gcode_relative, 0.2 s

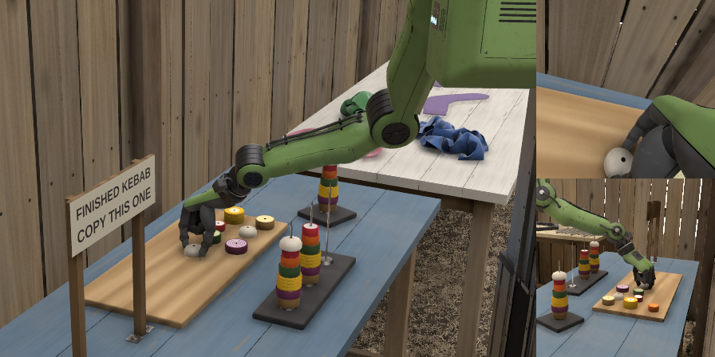R 483 -389 32, 15 14 -98, 68 -73 0, 21, tips 15 21 125, 15 71 126, 7 43 74, -10 40 66. Base. Camera 485 1280 802, -8 -93 -35, -100 8 3

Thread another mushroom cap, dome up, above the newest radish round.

G91 G1 X0.0 Y0.1 Z0.5 A0.0 B0.0 C0.0 S4.0
M100 (thumb) 0.1 7.1 -1.8
M100 (index) 0.8 -3.7 -1.7
M100 (middle) 0.0 -0.1 -2.7
M100 (ring) 0.2 -0.2 -2.2
